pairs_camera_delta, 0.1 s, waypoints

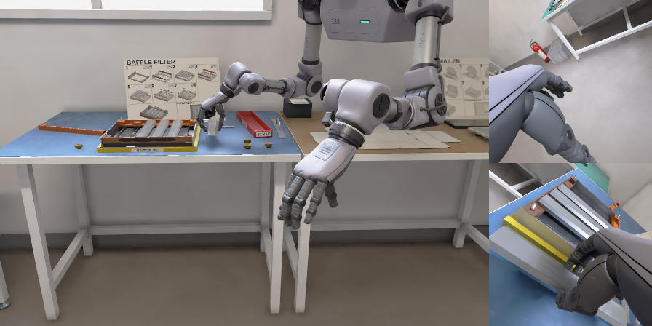R -123 -134 1518, -1 94 34, -100 1 -5, 35, tips 15 21 124, 23 71 125, 5 72 125, -12 42 56, -28 40 51. L 124 87 755, -1 94 34, 84 -18 51, 96, tips 15 12 123, 26 -105 124, 5 -106 125, -16 -106 122, -40 -102 103. Base. Camera 1225, 1 -94 -34

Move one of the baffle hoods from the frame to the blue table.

R: position x=+2 y=+31 z=+13 rotation rx=-0.1 ry=-0.5 rz=-0.2 grip=-15 thumb thumb_x=+1 thumb_y=+13 thumb_z=-3 index index_x=-1 index_y=-7 index_z=-1 middle middle_x=+0 middle_y=-5 middle_z=-1 ring ring_x=+0 ring_y=+0 ring_z=+0 little little_x=+0 little_y=+0 little_z=+0 | L: position x=-1 y=+0 z=+1 | base forward=+0 left=+0 turn_left=+0.0
